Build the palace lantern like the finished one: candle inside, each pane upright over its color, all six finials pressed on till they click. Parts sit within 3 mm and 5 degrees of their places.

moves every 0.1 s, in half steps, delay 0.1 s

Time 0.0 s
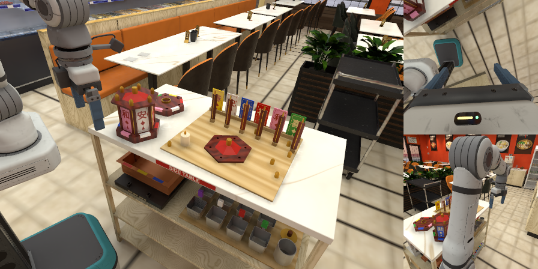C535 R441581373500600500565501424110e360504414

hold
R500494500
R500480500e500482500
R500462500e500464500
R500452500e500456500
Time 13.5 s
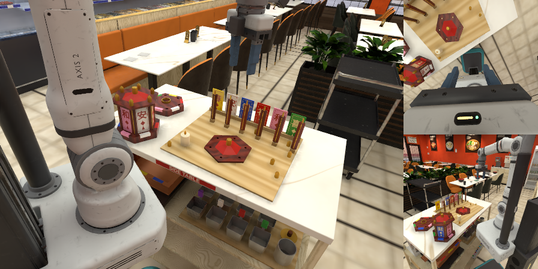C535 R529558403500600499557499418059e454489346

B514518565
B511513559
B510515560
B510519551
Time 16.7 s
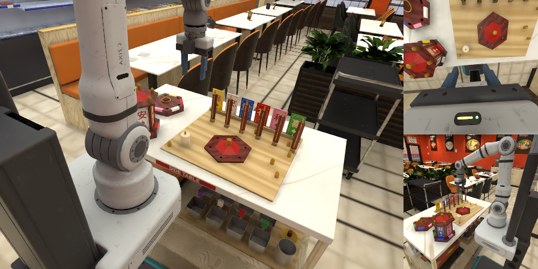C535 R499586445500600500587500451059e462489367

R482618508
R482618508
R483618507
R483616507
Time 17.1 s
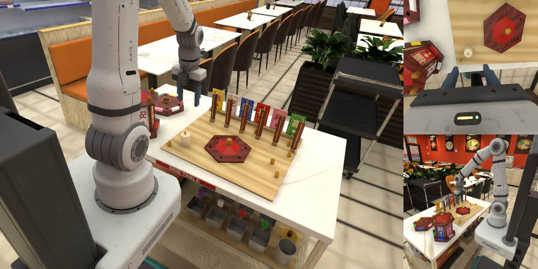C535 R495615447500600499587499451059e469492384

R488606505
R492592503
R494568500
R497546500
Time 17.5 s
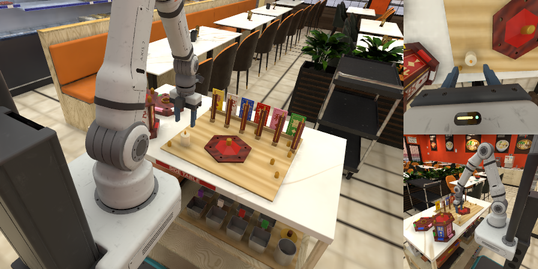C535 R493634448500600499587499451059e474497398

R497522500
R500506500
hold
hold
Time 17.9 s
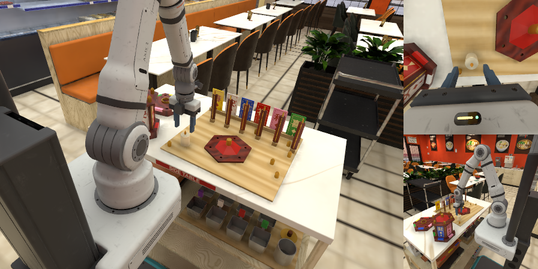C535 R493638448500600500587500451059e476499403

hold
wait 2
R502516501
R504534501
R506548502
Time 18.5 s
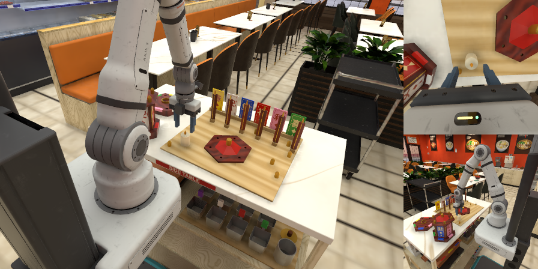C535 R493640448500600500587500451059e477501406

R504552501
R502544501
R500532500502500501500
hold
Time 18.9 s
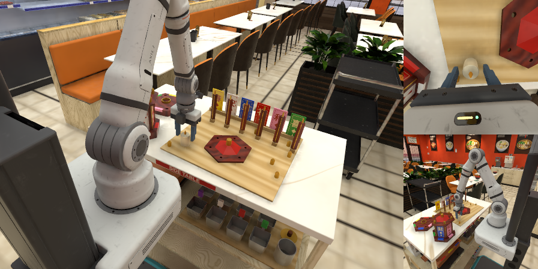C535 R494650448500600500587500451059e481506414

R500504497
hold
R500500500
R502500501500500500468
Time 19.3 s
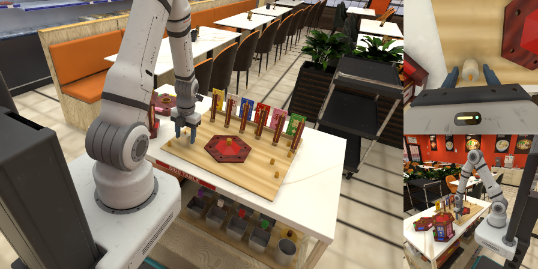C535 R494651448500600500587500451059e481507414

hold
R500498500
hold
hold
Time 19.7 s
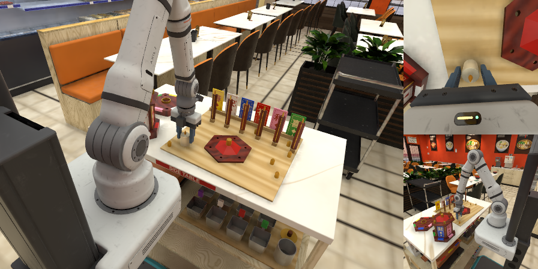C535 R494651448500600500587500451043e481507414

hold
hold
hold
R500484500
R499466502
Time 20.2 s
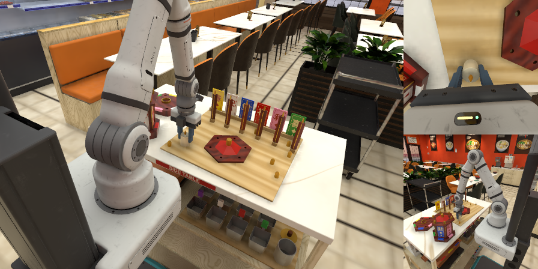C535 R494650448500600500587500451037e480506413

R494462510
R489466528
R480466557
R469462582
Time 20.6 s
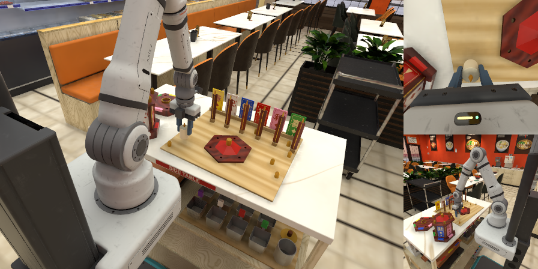C535 R492642454500600500587500451037e476503410

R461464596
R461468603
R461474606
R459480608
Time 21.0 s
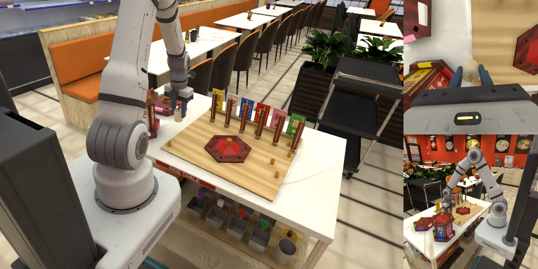C535 R484636473500600500587500451038e472505414

R459484608
R460488611
R460494611
R459500608
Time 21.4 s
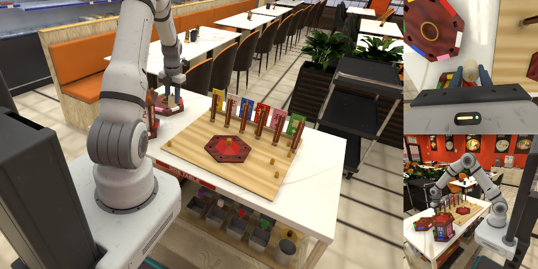C535 R475633497500600500587500451037e468512425

R459506605
R462512602
R468516586
R475518566
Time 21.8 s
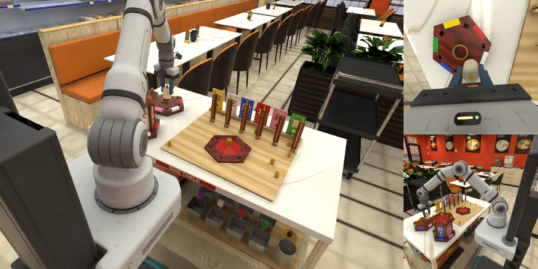C535 R466635521500600499587500451037e463528441

R486518538
R496520517
R499512504
R500504500
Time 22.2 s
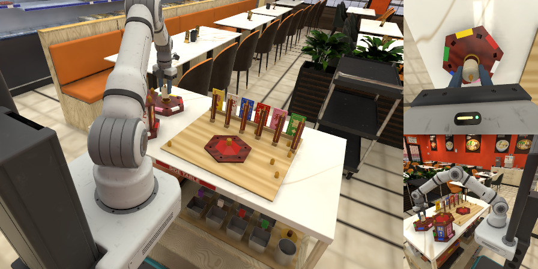C535 R464639527500600500587500451037e462534446

hold
hold
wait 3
R503508500
R506516500
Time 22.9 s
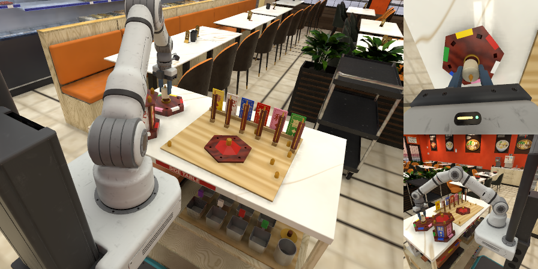C535 R464639527500600500587500451037e462534446

R504520501
R503520500
R501520498
R500518500
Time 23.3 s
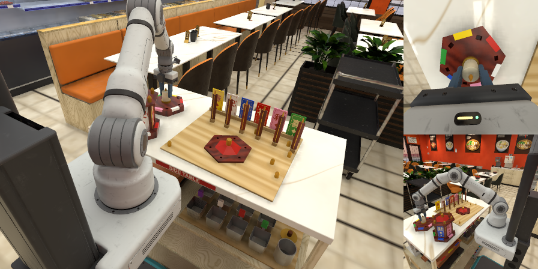C535 R465644527500600500587500451037e463536447

R500510500
hold
hold
R500504500500500500516
hold
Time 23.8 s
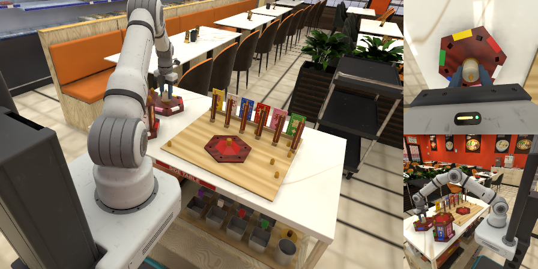C535 R465645527500600500587500451037e463537448

hold
hold
hold
hold
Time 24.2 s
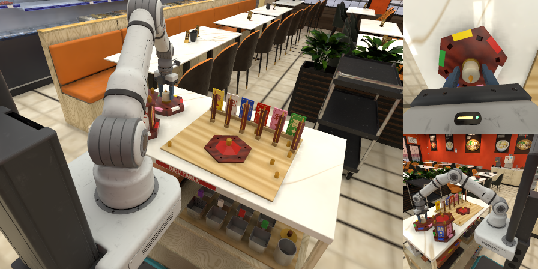C535 R465646527500600500587500451053e463537448

hold
hold
R500482497
R500462497
R501450498500498500500
